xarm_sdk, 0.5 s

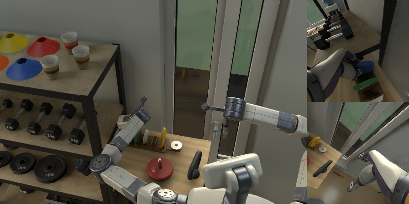R 450 52 389, 0 0 -100, 100 0 0, 96, tips 15 -12 123, 21 106 124, 4 106 125, -13 107 122, -28 104 102. L 621 545 106, 34 -1 -94, -2 -100 0, 6, tips 15 -35 124, 21 -55 125, 4 -55 125, -13 -55 122, -28 -54 109. Base. Camera -564 80 1408, 72 20 -67, 24 -97 -3
right.set_servo_cartesian([450.3, 51.8, 389.5, -179.9, 0.1, 90.0])
right.set_gripper_position(850)
right.move_thumb(15.0, -11.9, 123.1)
right.move_index(21.1, 105.6, 124.2)
right.move_middle(4.0, 106.2, 125.3)
right.move_ring(-12.5, 106.7, 121.6)
right.move_little(-28.1, 104.4, 102.2)
left.set_servo_cartesian([621.4, 544.9, 106.2, -179.8, -19.8, -1.5])
left.set_gripper_position(50)
left.move_thumb(15.0, -34.6, 123.9)
left.move_index(21.1, -55.2, 125.0)
left.move_middle(3.8, -55.2, 125.4)
left.move_ring(-12.9, -54.8, 121.7)
left.move_little(-27.9, -54.1, 109.3)
base.move(0.0, 0.0, 0.0)

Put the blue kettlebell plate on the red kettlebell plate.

right.set_servo_cartesian([448.4, 50.2, 390.5, -180.0, 0.0, 90.0])
left.set_servo_cartesian([620.3, 544.3, 156.5, -179.7, -20.2, -1.1])
left.set_gripper_position(0)
left.move_thumb(21.7, -77.3, 99.4)
left.move_index(19.9, -32.7, 113.3)
left.move_middle(4.8, -42.5, 119.0)
left.move_ring(-11.7, -47.1, 118.0)
left.move_little(-26.8, -51.8, 108.4)
base.move(0.0, 0.1, 0.0)
